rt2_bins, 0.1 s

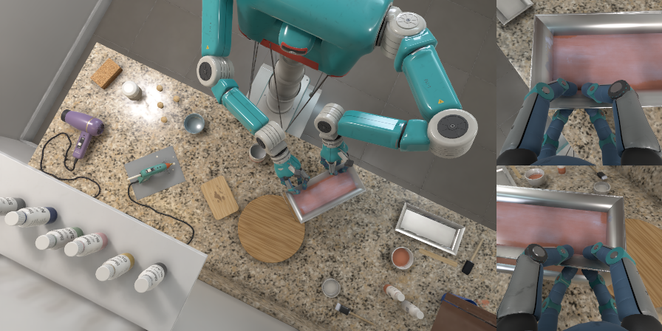R 521 221 172, 41 73 -54, 42 -68 -60, 18, tips 0 -18 122, 15 0 123, 0 14 121, -12 0 122. L 413 309 173, 42 52 -75, 88 -4 47, 15, tips 0 13 121, 12 0 122, 0 -15 121, -15 0 122. Camera 624 88 1173, -10 -5 -99, -44 90 0

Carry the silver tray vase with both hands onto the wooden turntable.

0 139 119 128 127 128 115 248 128 128 128 128 128 128 128 128 128 128 128 128 144 124 128 128 128 116 255 128 128 128 128 128 128 128 128 128 128 128 128
